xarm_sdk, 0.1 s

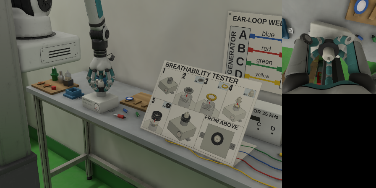R 494 214 100, 0 0 -100, -62 -78 0, 52, tips 0 -33 146, 31 -9 146, 19 28 146, -21 29 147, -34 -11 147. Camera -411 -922 624, 67 65 -36, 70 -72 0
arm.set_servo_cartesian([493.7, 214.3, 99.6, 179.8, 0.2, -38.7])
arm.set_gripper_position(281)
arm.move_thumb(0.0, -33.4, 146.4)
arm.move_index(31.0, -9.1, 145.7)
arm.move_middle(18.7, 27.9, 146.0)
arm.move_ring(-20.6, 28.8, 146.7)
arm.move_little(-33.9, -11.3, 146.7)

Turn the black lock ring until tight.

arm.set_servo_cartesian([491.6, 215.3, 99.6, 180.1, -0.1, -39.7])
arm.set_gripper_position(279)
arm.move_thumb(0.0, -34.4, 146.4)
arm.move_index(32.0, -9.2, 145.7)
arm.move_middle(18.7, 28.9, 146.0)
arm.move_ring(-21.6, 28.8, 146.7)
arm.move_little(-33.9, -12.3, 146.7)
